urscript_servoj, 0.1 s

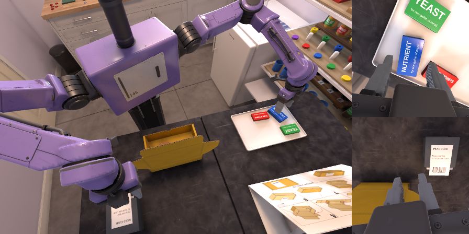R joints 159 41 36 112 -30 -85 79, 472 -220 295, 17 -3 -98, -16 -99 0, 28. L joints 155 78 6 95 -61 -71 23, 478 522 77, 18 -1 -98, -5 -100 0, 58. Torso joints 839. Base. Camera 591 -117 760, -46 23 -85, 55 83 -7
servoj([2.7680, 0.7105, 0.6258, 1.9588, -0.5192, -1.4836, 1.3714]) # right
rq_move(180) # right
servoj([2.7098, 1.3679, 0.1123, 1.6526, -1.0704, -1.2447, 0.4046]) # left
rq_move(97) # left
set_torso([0.839])
set_base([0.000, 0.000, 0.0000])

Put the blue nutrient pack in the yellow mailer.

servoj([2.7650, 0.7100, 0.6257, 1.9558, -0.5199, -1.4830, 1.3693]) # right
servoj([2.4883, 1.2983, 0.1954, 1.6048, -1.0658, -1.0805, 0.3383]) # left
set_base([0.000, 0.000, -0.0005])
